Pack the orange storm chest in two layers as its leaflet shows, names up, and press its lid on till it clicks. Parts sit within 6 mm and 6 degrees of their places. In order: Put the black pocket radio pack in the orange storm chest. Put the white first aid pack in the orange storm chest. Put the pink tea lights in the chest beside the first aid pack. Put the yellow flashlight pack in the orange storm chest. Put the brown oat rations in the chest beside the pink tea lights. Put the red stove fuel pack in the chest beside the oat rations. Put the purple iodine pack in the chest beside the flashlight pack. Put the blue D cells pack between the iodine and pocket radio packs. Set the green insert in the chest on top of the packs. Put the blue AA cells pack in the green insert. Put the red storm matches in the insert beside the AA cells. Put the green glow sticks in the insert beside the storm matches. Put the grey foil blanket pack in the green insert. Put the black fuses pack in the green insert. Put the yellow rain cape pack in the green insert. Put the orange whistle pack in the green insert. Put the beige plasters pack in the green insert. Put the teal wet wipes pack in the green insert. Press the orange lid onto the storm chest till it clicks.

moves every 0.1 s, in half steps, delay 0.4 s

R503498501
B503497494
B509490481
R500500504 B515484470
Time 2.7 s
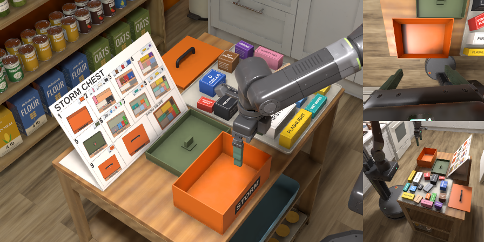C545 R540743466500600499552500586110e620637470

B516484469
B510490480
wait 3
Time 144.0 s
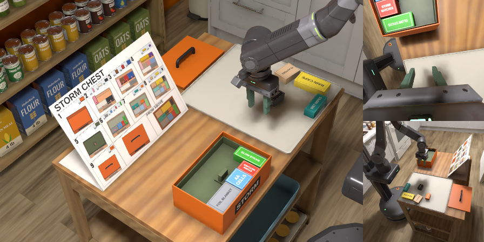C545 R555767529507600494425509566045e606643499

R541522596505504504500
R539538590505504504500
R533562574
R525576555504502502500
R514570532
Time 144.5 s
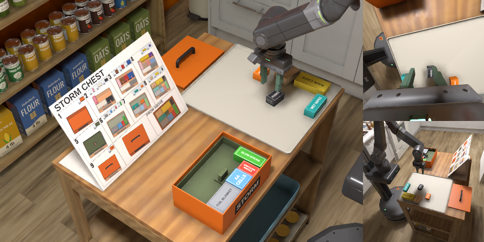C545 R566769556502600497427503569045e610643510

R505552511
R502526499
R501508497
hold
hold
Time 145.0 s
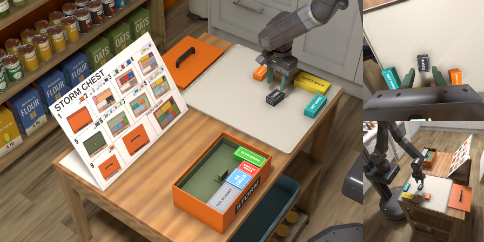C545 R573786572500600499429501570045e604651525

hold
hold
R502498496
hold
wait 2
R502518499
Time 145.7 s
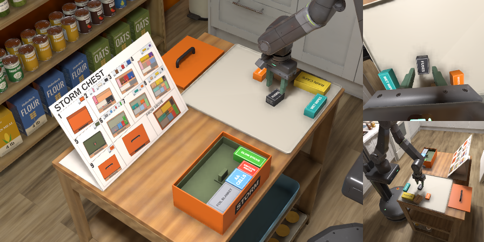C545 R573788572500600500429500570045e601653527

R502534499
R502536499
R502528499
R502516499
hold
hold
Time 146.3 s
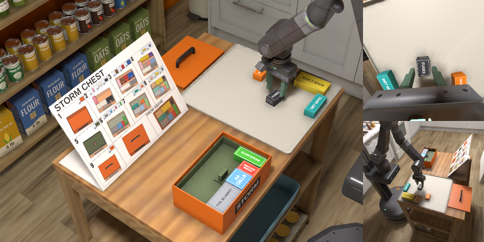C545 R573791571500600500429500570045e599655528

R502498499501500502484
hold
R500500500500500500500
hold
hold
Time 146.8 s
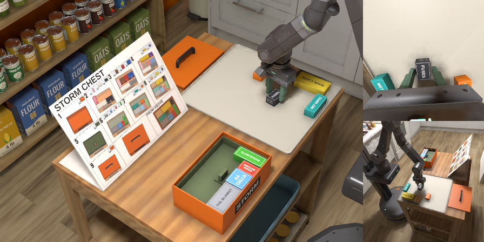C545 R573796571500600500429500570045e597657530

hold
R502474499
R501444497
R499416491500502500500
R494404485501508502500
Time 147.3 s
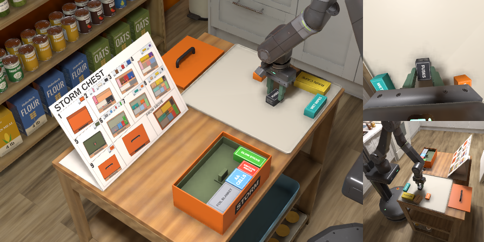C545 R573796572500600500429500570035e597657530

R482408469502518503500
R470422452502526503500
R464444440504532502500
R462462436504536502500
R462478436505536504500
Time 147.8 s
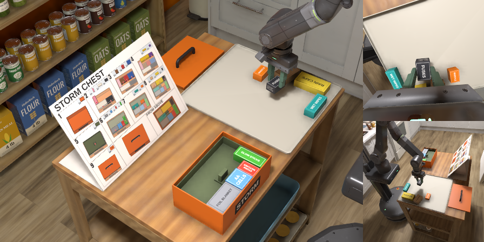C545 R572777569499600501432499573035e606649522

R460488438505536504500
R462494436505536504500
R462496436505536504500
R463498438505536504500
R463500438506536501500
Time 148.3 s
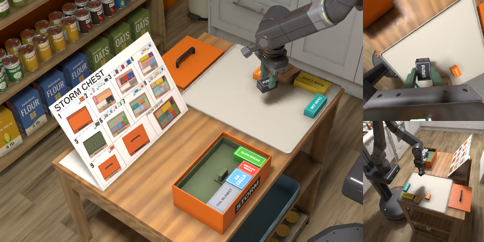C545 R561766554498600506458494590035e612642508

R463500438506536501500
R462498436506536501500
R463498438506536501500
R463498438506536501500
R465500437506536501500
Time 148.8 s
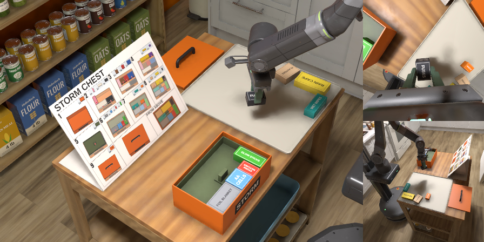C545 R551766537499599512490488599035e609642499

R465498437504536499500
R465498437504536499500
R465498437504536499500
R465500437506536498500
R467502440505534497500
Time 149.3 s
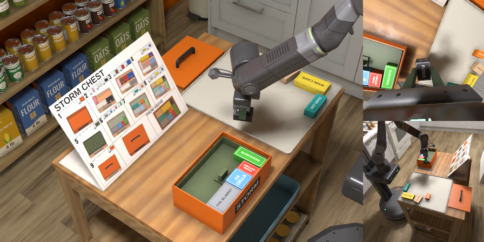C545 R541766520504598517523482596035e603644491

R472508451503528498500
R481510465502522499500
R492508481
hold
hold
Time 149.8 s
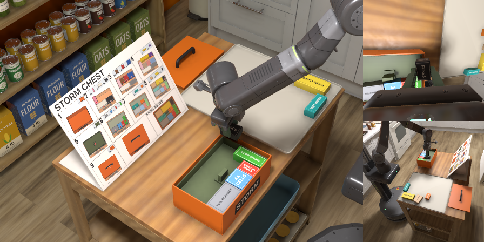C545 R531766504513597520551476582035e594649482

hold
hold
hold
hold
R504496502
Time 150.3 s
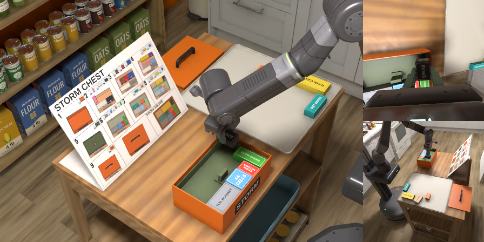C545 R529768500515597519557476578035e590651480

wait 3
R501522502
R499544503500502500500
R499552503
R501544502
R507536503
R508526504498500501510
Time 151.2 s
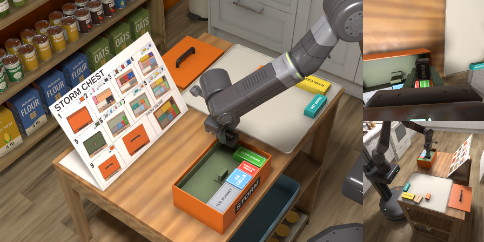C545 R529769500514597519557476579035e590652480

R504512502498500501504
hold
hold
R503498501
hold
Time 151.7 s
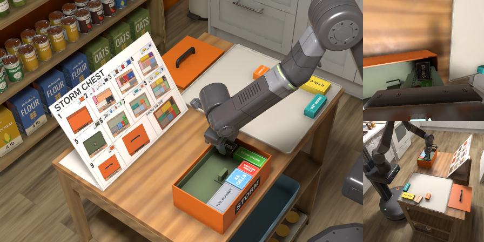C545 R529780501515597519558476578035e583656480

hold
hold
hold
R502500499500500500493
hold
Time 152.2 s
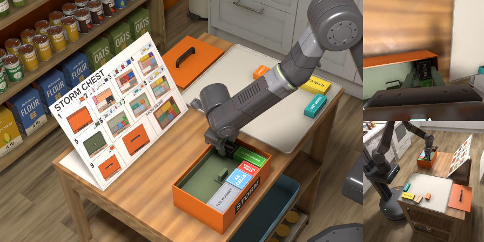C545 R529781501515597519558476578039e583657480

R504498502
R506496506
R507496507
R506498506
R505498504
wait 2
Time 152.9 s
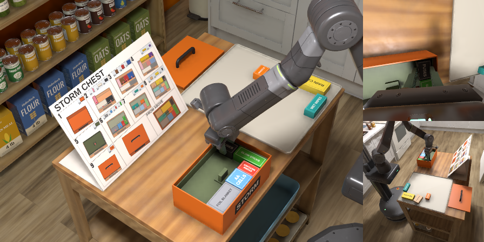C545 R529781502515597519558476578032e583657480

hold
R502472499
R504446499500500500532
R512438507
R521450520499500503500
R543466546498500504500
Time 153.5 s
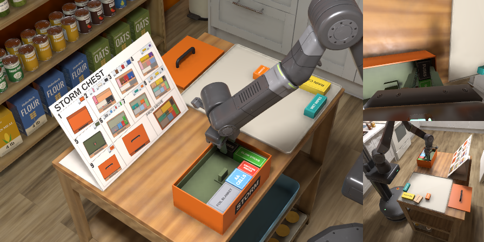C545 R530781502515597519558476578032e583656481

R566480569495500503500
R577490578495500503500
R578496580495500503500
R578498580495500503500
R578500580495500503500
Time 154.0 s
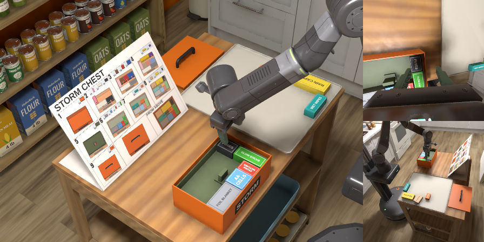C545 R534768507513597518558477578064e594649484

R578500580495500503500
R578500580495500503500
R579498582495500503500
R578498580497500502500
R578500580498500504500
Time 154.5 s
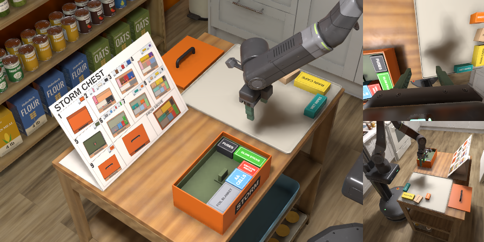C545 R554767528510599513559484579064e606642494

R578500580496500505500
R578498580495500503500
R578500580497500502500
R575504579497500502500
R575508579495500503500
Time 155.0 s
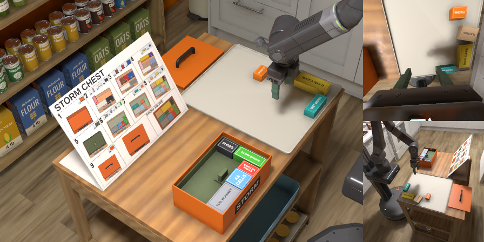C545 R575768549506600508559490580064e616639504

R574520578495498503500
R571538573497498502500
R557560560498500501500
R544576547498500501500
R523572528
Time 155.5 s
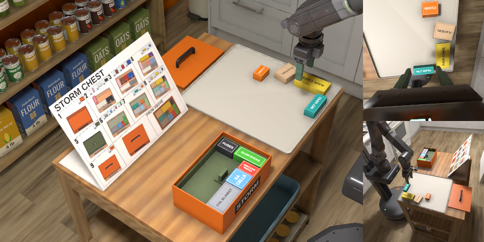C545 R595768571502600503559497581064e623640516

R509554510
R503528501
hold
hold
hold
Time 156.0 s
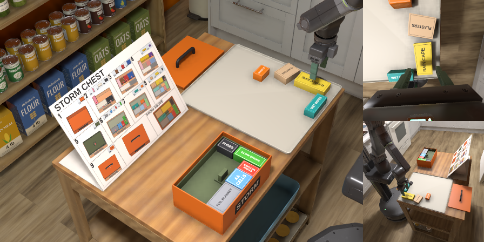C545 R609784586499600500559501581064e621648535

hold
hold
R498500494
hold
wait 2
R500514500
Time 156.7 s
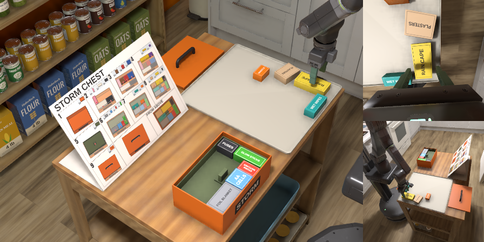C545 R609788586500600500559500581064e620650538

R498530501
R500536500499502498500
R499528498
R501514497500500500500
R501504497
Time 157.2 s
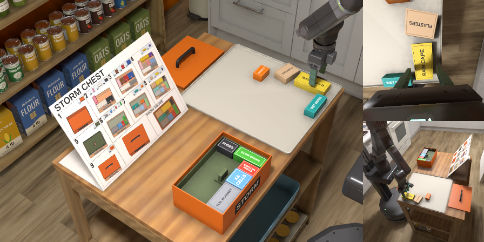C545 R609790586500600500559500581064e619651538

hold
R501498497500500500483
hold
R502500499
hold
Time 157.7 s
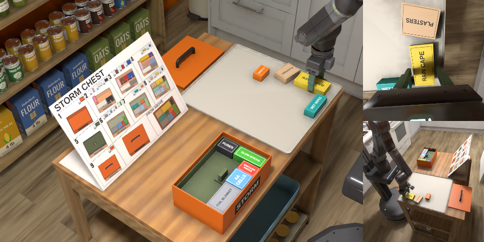C545 R609795586500600500559500581064e616655543

hold
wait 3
R501470497
R501440497
R496412493501498502500
R490400485500494500500
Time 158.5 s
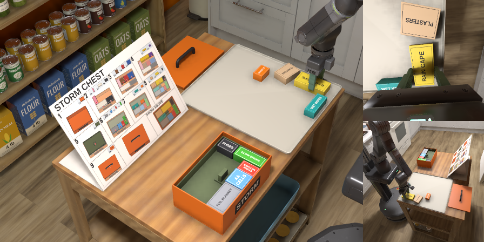C545 R609796586500600500559500581054e616655543

R473404467502486499500
R458418449503478498500
R445440433505470497500
R435462426503466498500
R430480422503464498500
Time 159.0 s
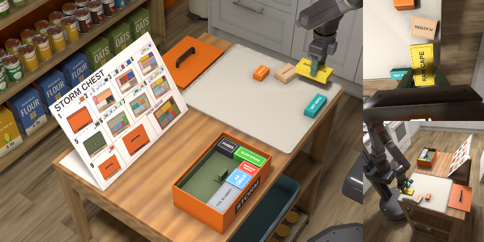C545 R607776584500600500556500583054e623646531

R428492418504462499500
R428498416504462499500
R428498418506462501500
R428500418506462501500
R428500418506462501500
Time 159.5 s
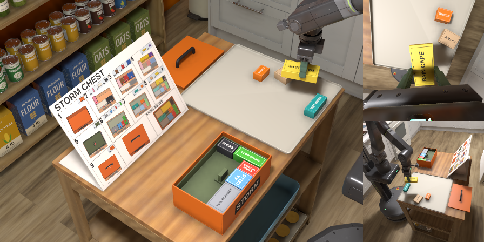C545 R591765566502600505530495595054e625638512

R427500417504464502500
R426500419504462502500
R426500419504462502500
R425500418504462502500
R425500418504462502500
